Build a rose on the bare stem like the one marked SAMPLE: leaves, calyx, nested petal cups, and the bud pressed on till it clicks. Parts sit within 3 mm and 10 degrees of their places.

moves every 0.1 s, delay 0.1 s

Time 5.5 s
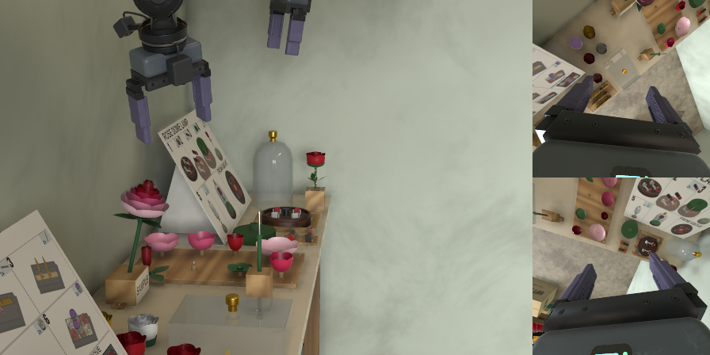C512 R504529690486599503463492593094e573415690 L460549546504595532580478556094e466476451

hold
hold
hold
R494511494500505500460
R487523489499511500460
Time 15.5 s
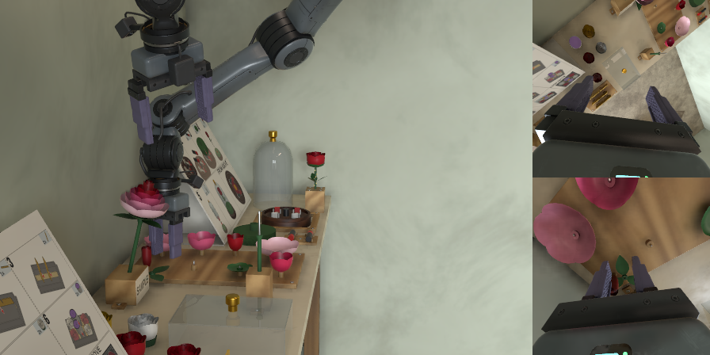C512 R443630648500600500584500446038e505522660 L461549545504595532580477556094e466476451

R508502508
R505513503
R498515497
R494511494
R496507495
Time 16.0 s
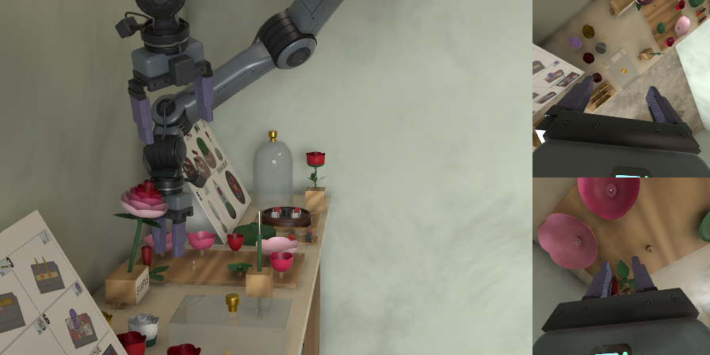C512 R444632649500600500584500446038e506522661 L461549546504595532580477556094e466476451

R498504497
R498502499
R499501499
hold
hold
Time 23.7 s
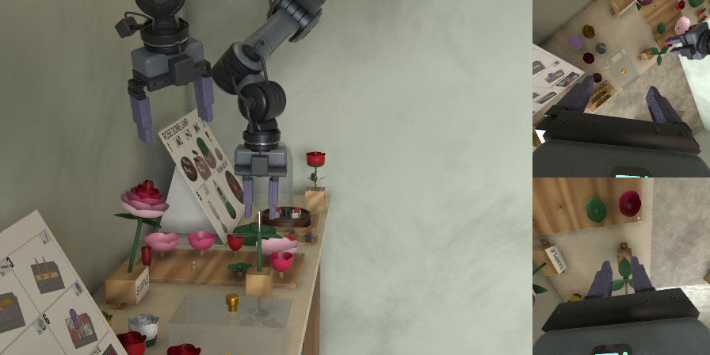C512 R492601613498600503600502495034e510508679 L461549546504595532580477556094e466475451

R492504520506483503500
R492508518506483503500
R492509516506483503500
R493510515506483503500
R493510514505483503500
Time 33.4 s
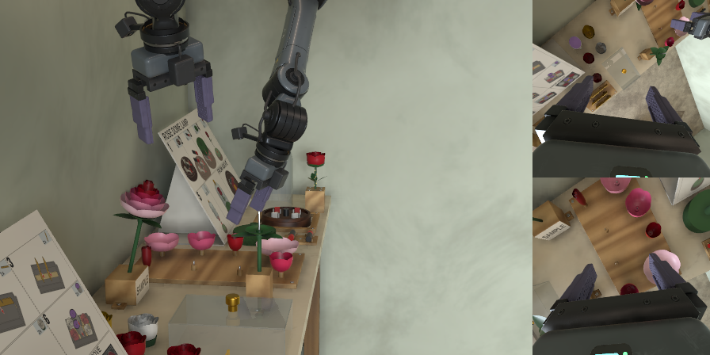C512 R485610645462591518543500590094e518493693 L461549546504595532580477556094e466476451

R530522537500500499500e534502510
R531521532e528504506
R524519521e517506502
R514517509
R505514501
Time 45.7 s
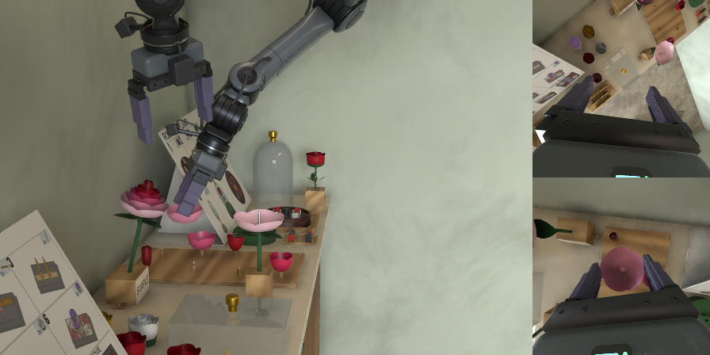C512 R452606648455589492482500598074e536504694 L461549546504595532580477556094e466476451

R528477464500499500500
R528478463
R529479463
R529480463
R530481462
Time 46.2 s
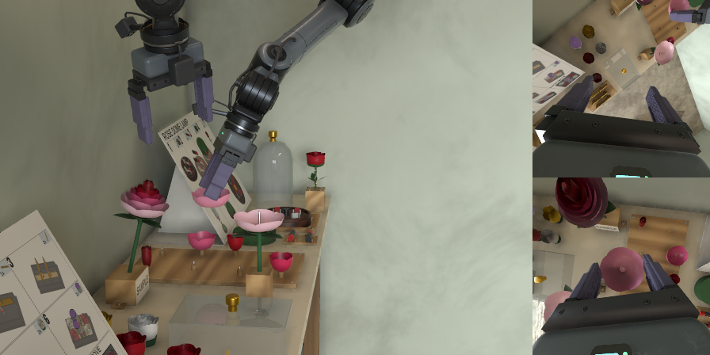C512 R468593628455589491481500598074e541502696 L461549546504595532580477556094e466476451

R530482461
R530485461
R528488462
R524492468
R519498476
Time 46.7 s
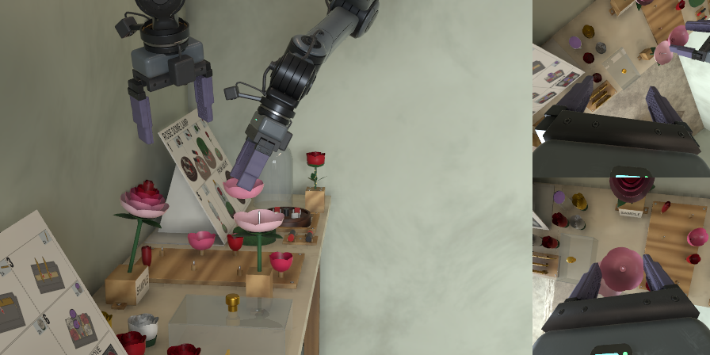C512 R484584607455589491481500598074e542509691 L461549546504595532580477556094e466476451

R511504487
R503509496
R500509500
R500506499
hold
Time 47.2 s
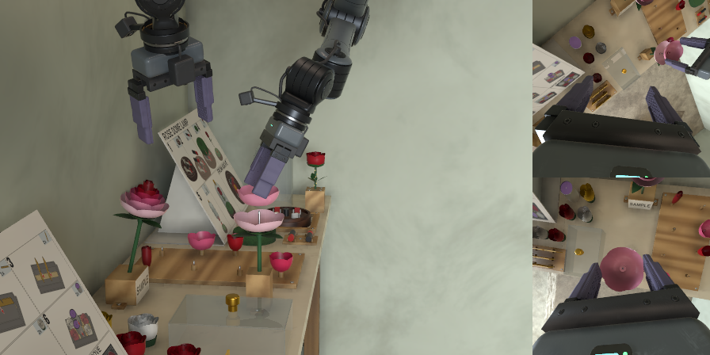C512 R490586600455589491481500598074e537512688 L461549546504595532580477556094e466476451

R500502500
hold
hold
hold
R500501501
R501502501
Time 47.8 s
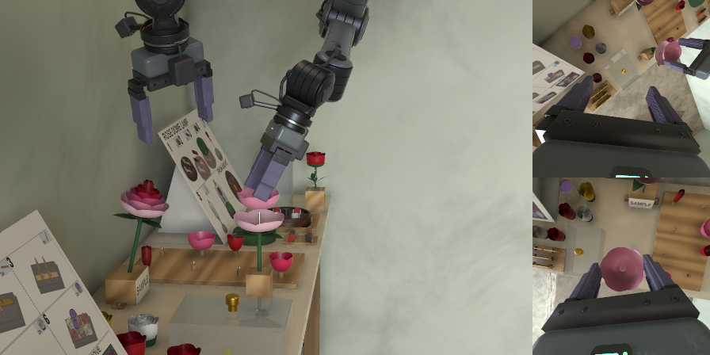C512 R490587600455589491481500598074e537513687 L461549546504595532580477556094e466476451

R501504500
R500506500
R500509500
R500512500
R500514500
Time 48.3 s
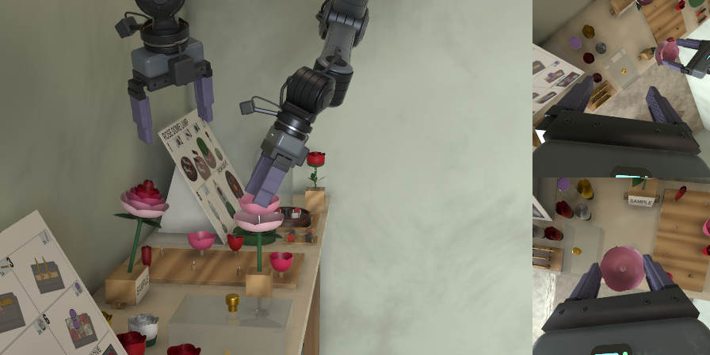C512 R490590600455589491481500598074e537513687 L461549546504595532580477556094e466476451

R501513499
R501509499
R500505500500500500510
R499502501500500500508
hold
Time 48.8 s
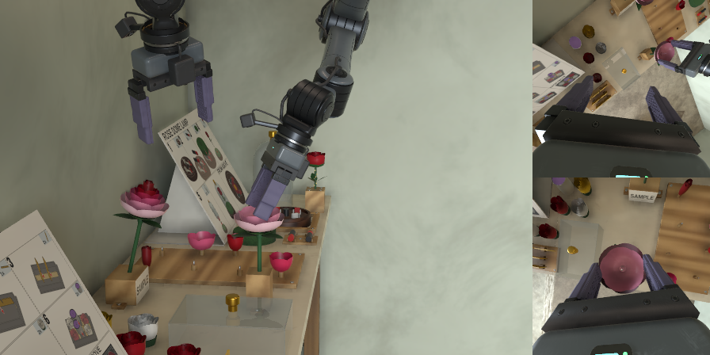C512 R490596600455589491481500598074e537515685 L461549546504595532580477556094e466476451

hold
hold
hold
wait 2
R498489505
R494480512500500500488
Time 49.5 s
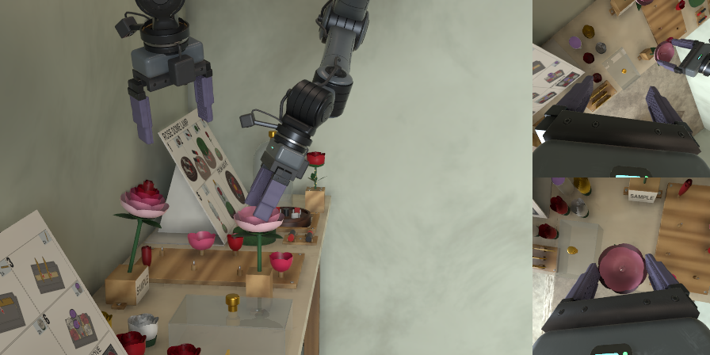C512 R490596600455589491481500598082e537515685 L461549546504595532580477556094e466476451

R486485528
R480494541
R478501548
R478506549
R478510548
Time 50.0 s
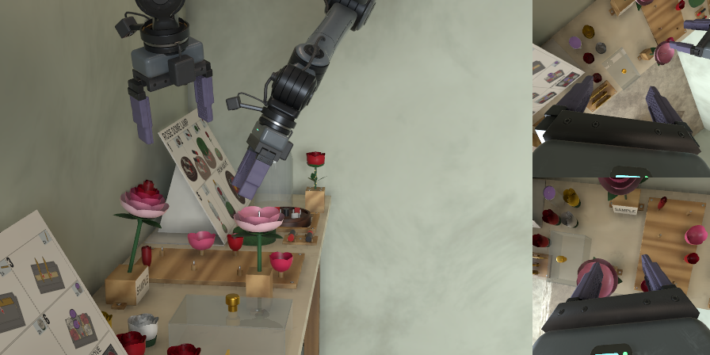C512 R482590616455589491481500598070e542502695 L461549546504595532580477556094e466476451

R478513547
R478516546500500499500
R478517545
R479520544
R480523544
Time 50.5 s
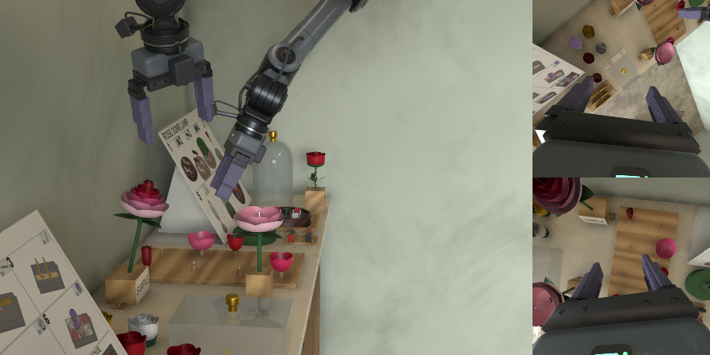C512 R470598642456589491481500598070e542494700 L461549546504595532580477556094e466476451

R480525542
R481527540
R484530537
R487530531501500499500
R492526518
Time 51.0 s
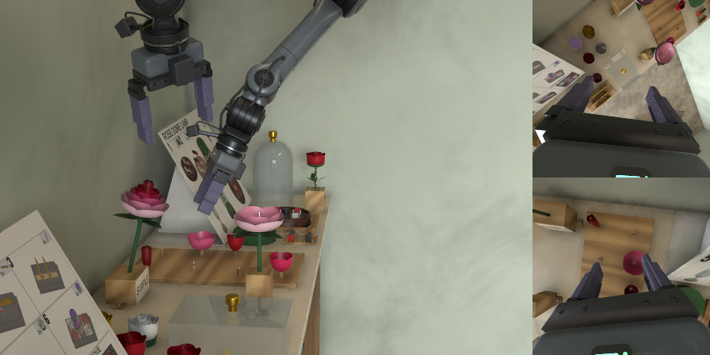C512 R459612665456589491481501598070e539498698 L461549546504595532580478556094e466476451

R497521507
R502515502
R502510500
R501506500
R500504499
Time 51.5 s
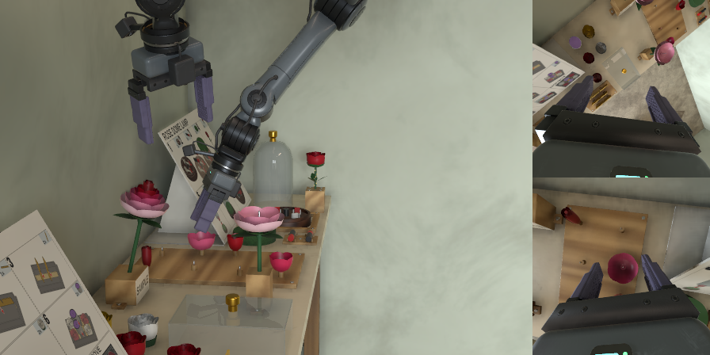C512 R457623670456590492481500598070e536504694 L461549546504595532580477556094e466476451

hold
hold
hold
R500503500
R500507499
R500509499
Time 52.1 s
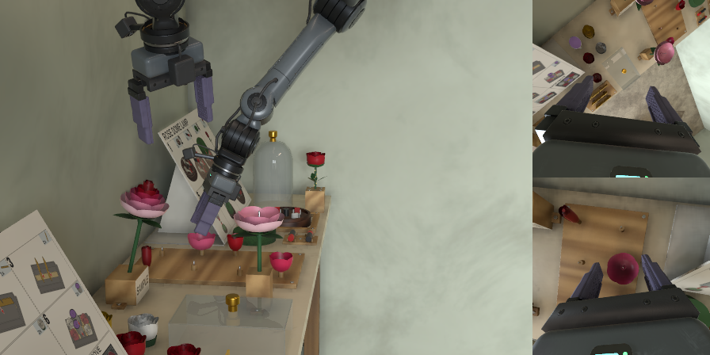C512 R457624670456590492481500598070e535505693 L461549546504595532580477556094e466476451

R500508500
R500506500
R500504500
hold
hold
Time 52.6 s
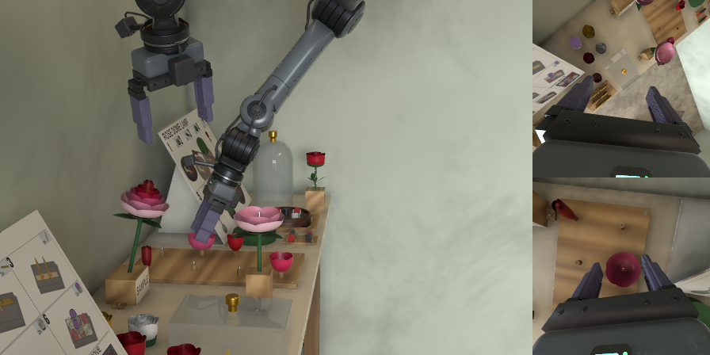C512 R457628670456590492481500598070e534507691 L461549546504595532580477556094e466476451

R500500500500500500486
hold
hold
hold
hold
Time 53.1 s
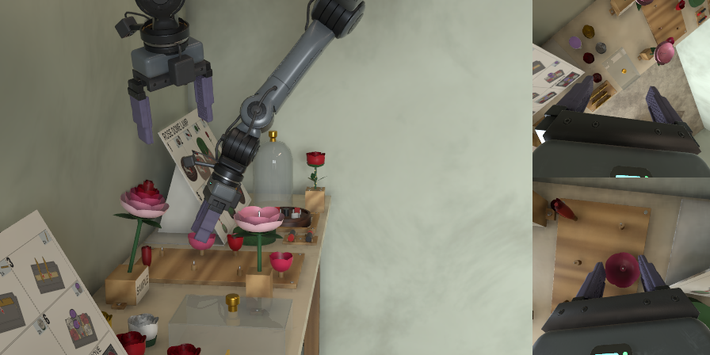C512 R458628670456590492481500598059e534508691 L461549546504595532580477556094e466476451

hold
R501490499500500500496
R503479497
R511470488
R518465478
R523465470
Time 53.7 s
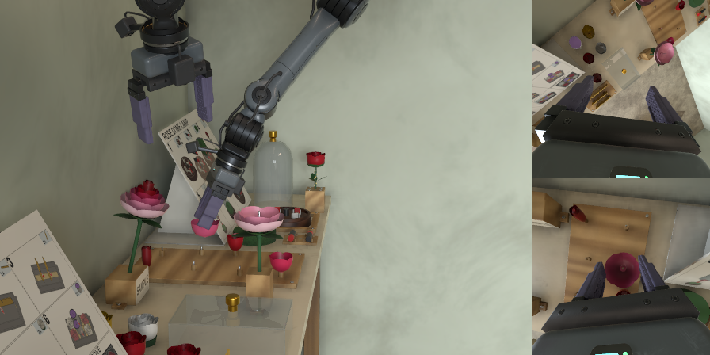C512 R461618666456590492481500598058e537502695 L461549546504595532580477556094e466476451

R524467467
R523469464
R523470462
R522472460
R522474459
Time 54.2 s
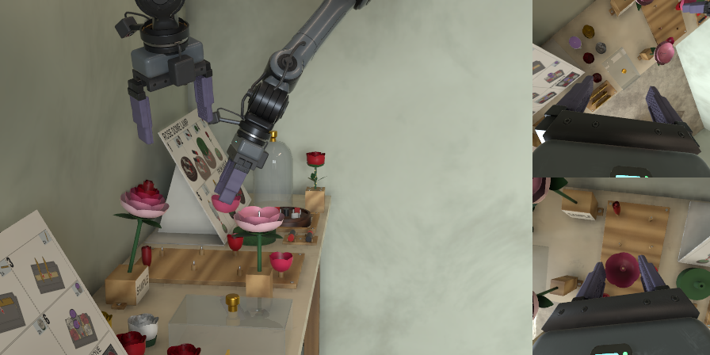C512 R474600647456590492481500598058e545492701 L461549546504595532580477556094e466476451

R520476458
R518478457
R517479454e494513494
R516480452
R514483452
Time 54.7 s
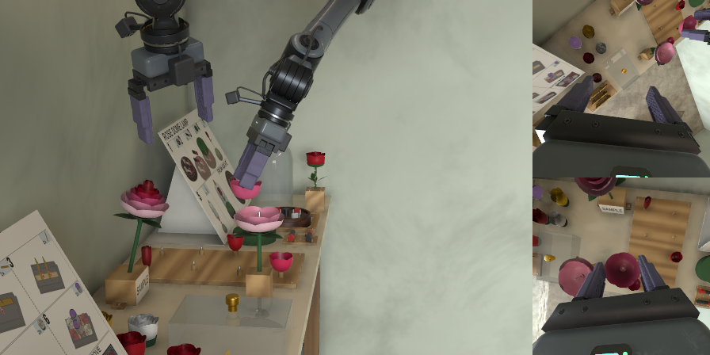C512 R484587623456590492481500598058e545495699 L461549546504595532580477556094e466476451

R513487452
R509492457
R506497466
R503504481
R502509493
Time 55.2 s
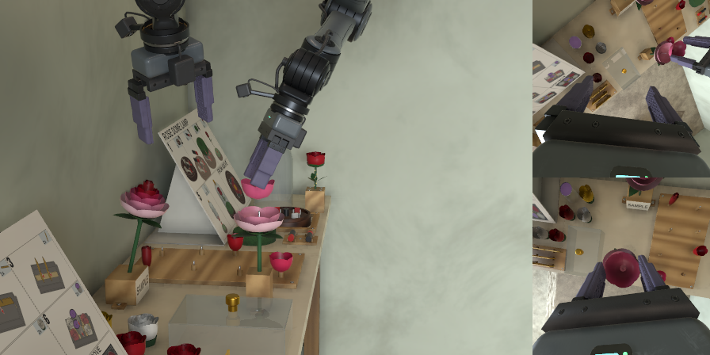C512 R490582600457590492481500598058e539510690 L461549546504595532580478556094e466476451

R501509499
R500506500
R500503500
R500502500
hold
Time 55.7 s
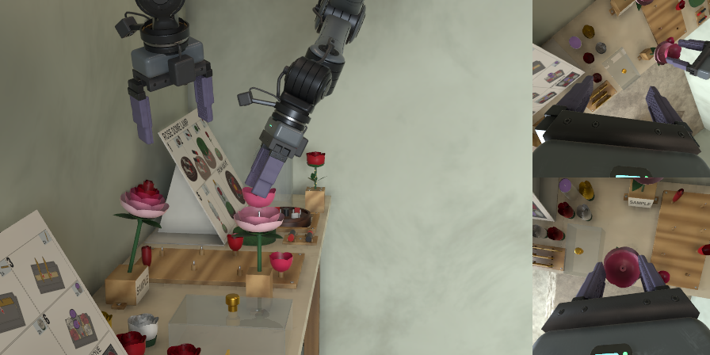C512 R490586600456590492481500598058e535511688 L461549546504595532580477556094e466476451

hold
hold
R501502499
R501503499
R500504499
R500507500
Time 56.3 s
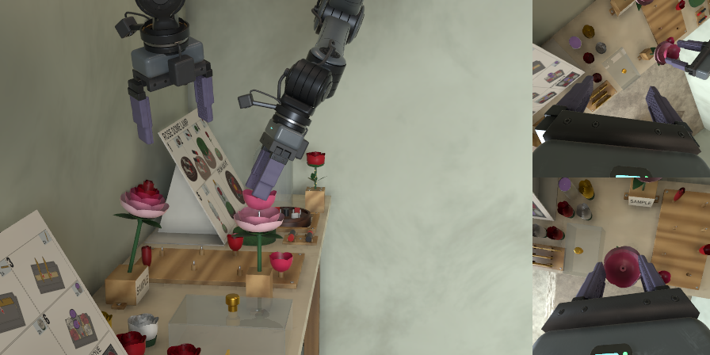C512 R490587599456590492481500598058e535511688 L461549546504595532580477556094e466476451

R500513500
R500518500
R500513500
R500506500500500500510
R500502500500500500509
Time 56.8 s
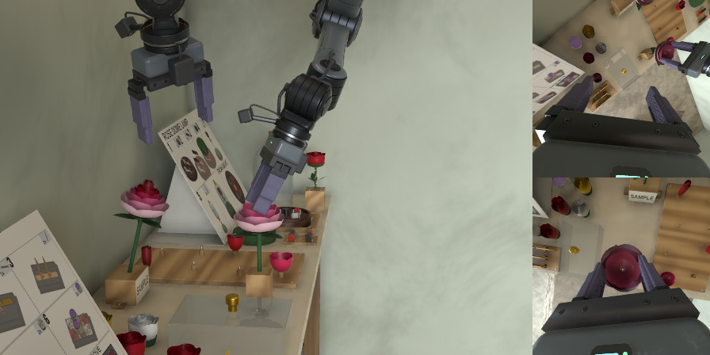C512 R490593599456590492481500598058e533513686 L461549546504595532580477556094e466476451

hold
hold
hold
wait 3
R501489505
R502479512500500500489
